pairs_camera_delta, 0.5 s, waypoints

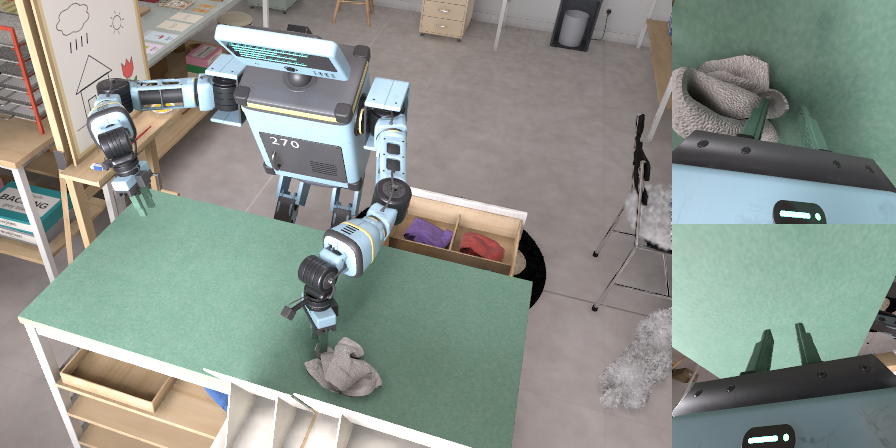R -530 -45 1749, 22 80 55, 30 -59 75, 32. L -42 287 1538, 0 84 55, -38 -51 77, 42. Base. Camera 2019, 4 -78 -63

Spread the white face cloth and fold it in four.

R: position x=+0 y=+0 z=+0 | L: position x=+0 y=+4 z=+3 rotation rx=+0.3 ry=-0.2 rz=-0.4 | base forward=+0 left=+0 turn_left=+0.0
